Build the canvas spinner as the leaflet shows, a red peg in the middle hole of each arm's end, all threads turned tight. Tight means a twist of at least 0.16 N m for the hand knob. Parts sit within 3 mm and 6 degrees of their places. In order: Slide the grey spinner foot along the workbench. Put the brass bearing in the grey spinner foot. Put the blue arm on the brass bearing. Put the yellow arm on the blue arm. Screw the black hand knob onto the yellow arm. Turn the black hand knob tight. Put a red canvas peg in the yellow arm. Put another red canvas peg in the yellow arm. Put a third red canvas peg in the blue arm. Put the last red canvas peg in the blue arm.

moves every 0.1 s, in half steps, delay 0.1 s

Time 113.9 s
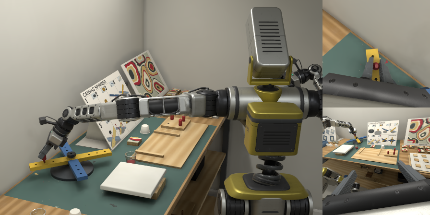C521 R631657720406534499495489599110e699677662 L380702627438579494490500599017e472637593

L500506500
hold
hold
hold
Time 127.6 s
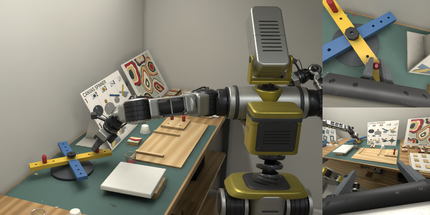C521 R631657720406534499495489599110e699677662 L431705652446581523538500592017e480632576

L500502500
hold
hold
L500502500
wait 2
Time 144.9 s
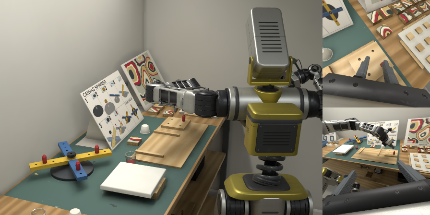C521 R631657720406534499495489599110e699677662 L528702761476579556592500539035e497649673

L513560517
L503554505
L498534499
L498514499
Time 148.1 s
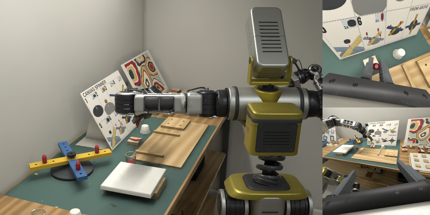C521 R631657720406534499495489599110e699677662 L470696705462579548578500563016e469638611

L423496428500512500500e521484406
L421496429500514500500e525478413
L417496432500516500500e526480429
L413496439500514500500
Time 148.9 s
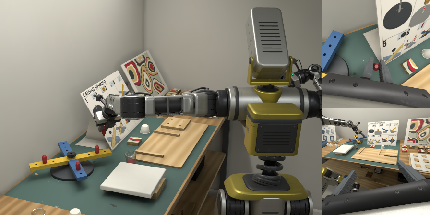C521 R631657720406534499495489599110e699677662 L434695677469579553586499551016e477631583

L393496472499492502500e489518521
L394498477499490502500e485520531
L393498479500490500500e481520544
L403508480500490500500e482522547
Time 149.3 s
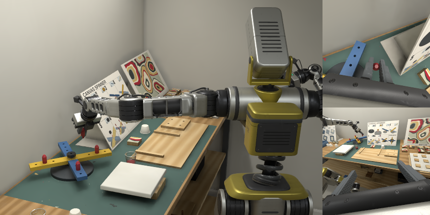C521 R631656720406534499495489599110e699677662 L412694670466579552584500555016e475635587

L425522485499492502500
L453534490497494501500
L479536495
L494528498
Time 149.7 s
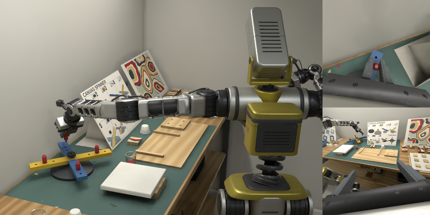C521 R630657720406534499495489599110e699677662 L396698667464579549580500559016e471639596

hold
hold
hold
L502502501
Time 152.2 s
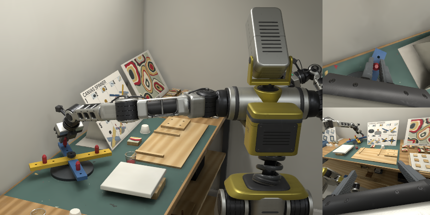C521 R631657720406534499495489599110e699677662 L395703667463579549580500560016e471640598

hold
L500502500
hold
L500502500
L500502500
L500504500
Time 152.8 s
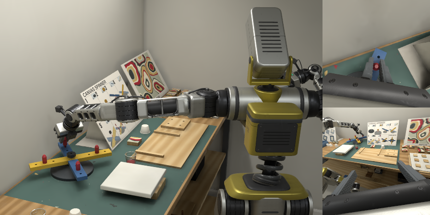C521 R631657720406534499495489599110e699677662 L395703667463579549580500560016e471640598

L500506500
L500506500
L500506500
L500506500
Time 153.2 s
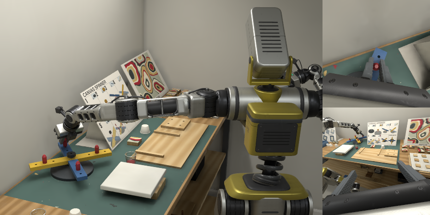C521 R631657720406534499495489599110e699677662 L395705667463579550580500560016e471640598

L500508500
L500506500
L500504500
L500502500
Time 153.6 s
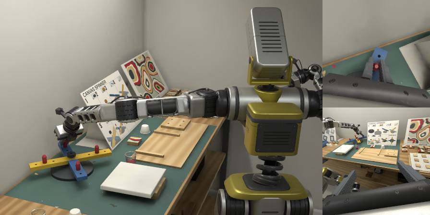C521 R631657720406534499495489599110e699677662 L395706667463579549580500560016e471641599

hold
hold
L500500500500500500516
hold
hold
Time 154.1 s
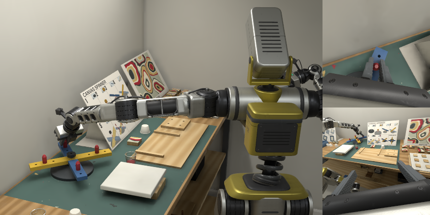C521 R631657720406534499495489599110e699677662 L395706667463579550580500560025e471641599

hold
L500492500
L500476500
L503452497
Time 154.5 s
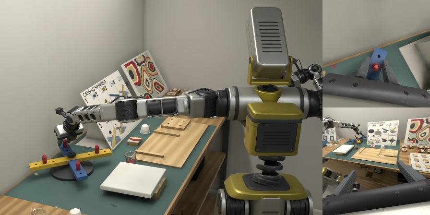C521 R630657720406534499495489599110e699677662 L395705667463579550580500560032e471641599

L506430494498500499503
L513420481500500500513e512486460
L527422465500500500500e520484441
L536428451500500500510e528484429
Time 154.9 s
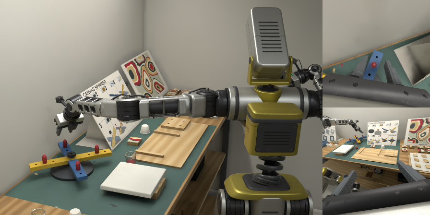C521 R631657720406534499495489599110e699677662 L397690664463579549580500560045e472638593

L538438450
L531452458500500500505
L523466470
L513480481
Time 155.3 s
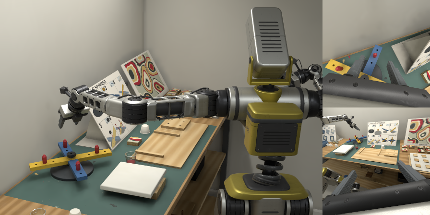C521 R631657720406534499495489599110e699677662 L405678654463579549580501560060e478634580

L504492493
hold
hold
hold
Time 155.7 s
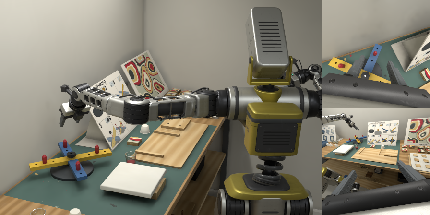C521 R630657720406534499495489599110e699677662 L406676653463579549580501560060e480633577

hold
hold
hold
hold
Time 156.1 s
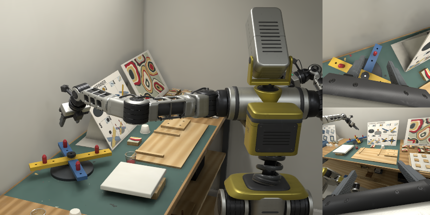C521 R631657720406534499495489599110e699677662 L406676653463579549580500560060e479633578

hold
hold
hold
hold
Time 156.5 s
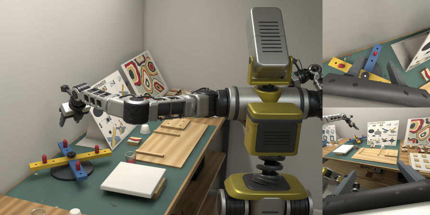C521 R631657720406534499495489599110e699677662 L406676653463579549580500560060e479633578

done
